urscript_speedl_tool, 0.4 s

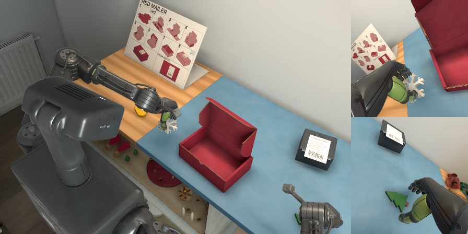R 435 987 491, -1 100 1, 84 0 55, 75, tips 15 1 124, 21 91 126, 4 92 125, -12 92 122, -27 94 108. L -26 923 872, 1 100 0, -50 1 -87, 44, tips 15 -19 124, 21 -77 125, 4 -77 125, -13 -75 122, -27 -74 109. Base. Camera 1893, 0 72 70, 100 0 0

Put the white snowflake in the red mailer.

speedl(in_tool([0.000, 0.000, 0.000, 0.00, 0.00, 0.00]), a=5) # right
rq_move(55) # right
set_thumb([0.000, 0.000, 0.000]) # right
set_index([0.000, 0.000, 0.000]) # right
set_middle([0.000, 0.000, 0.000]) # right
set_ring([0.000, 0.000, 0.000]) # right
set_little([0.000, 0.000, 0.000]) # right
speedl(in_tool([0.201, 0.087, -0.011, -0.01, 0.00, 0.63]), a=5) # left
rq_move(178) # left
set_thumb([0.000, 0.000, 0.000]) # left
set_index([0.000, 0.000, 0.000]) # left
set_middle([0.000, 0.000, 0.000]) # left
set_ring([0.000, 0.000, 0.000]) # left
set_little([0.000, 0.000, 0.000]) # left
set_base([0.000, 0.000, 0.000])
